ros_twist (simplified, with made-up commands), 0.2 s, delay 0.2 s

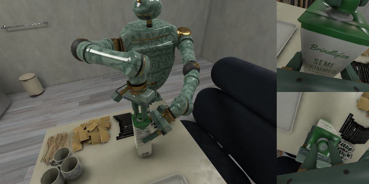R 597 -225 246, 1 0 -100, -80 -60 -1, 26. L 597 -223 131, 1 -89 -46, -100 -1 0, 70. Camera 985 -316 633, -80 19 -57, 28 96 -8

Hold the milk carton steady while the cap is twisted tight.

right_twist: {linear: {x: -0.004, y: 0.001, z: -0.006}, angular: {x: 0.03, y: -0.01, z: -1.95}}
right_gripper: {position: 0.020}
left_twist: {linear: {x: 0.000, y: 0.000, z: 0.000}, angular: {x: 0.00, y: 0.00, z: 0.00}}
left_gripper: {position: 0.066}
